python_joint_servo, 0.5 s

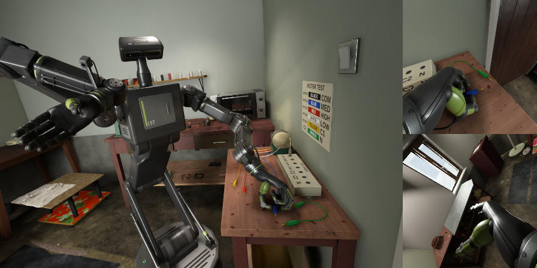R joints -21 133 29 139 -119 110 47, 409 -402 402, 89 -44 -13, -46 -84 -28, 96, tips 15 -12 123, 21 106 124, 4 106 125, -13 107 122, -28 104 102. L joints 53 27 -73 83 16 -59 109, 618 90 1, 28 -41 -87, -85 -53 -2, 11, tips 18 -28 106, 18 -66 108, 6 -43 74, -10 -41 66, -21 -39 59. Torso joints 401. Base. Camera 908 -408 449, -76 59 -27, 64 76 -13
right.servo_j([-0.366, 2.322, 0.514, 2.421, -2.077, 1.922, 0.814])
right.gripper.move(0.096)
right.move_thumb(0.015, -0.012, 0.123)
right.move_index(0.021, 0.106, 0.124)
right.move_middle(0.004, 0.106, 0.125)
right.move_ring(-0.013, 0.107, 0.122)
right.move_little(-0.028, 0.104, 0.102)
left.servo_j([0.929, 0.475, -1.278, 1.453, 0.275, -1.031, 1.902])
left.gripper.move(0.011)
left.move_thumb(0.018, -0.028, 0.106)
left.move_index(0.018, -0.066, 0.108)
left.move_middle(0.006, -0.043, 0.074)
left.move_ring(-0.010, -0.041, 0.066)
left.move_little(-0.021, -0.039, 0.059)
torso.move(0.401)
base.move(0.000, 0.000, 0.000)

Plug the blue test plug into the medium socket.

right.servo_j([-0.367, 2.323, 0.514, 2.420, -2.077, 1.921, 0.814])
left.servo_j([0.923, 0.474, -1.278, 1.453, 0.267, -1.030, 1.905])
left.gripper.move(0.012)
left.move_thumb(0.016, -0.027, 0.107)
left.move_ring(-0.010, -0.041, 0.065)
left.move_little(-0.022, -0.039, 0.059)
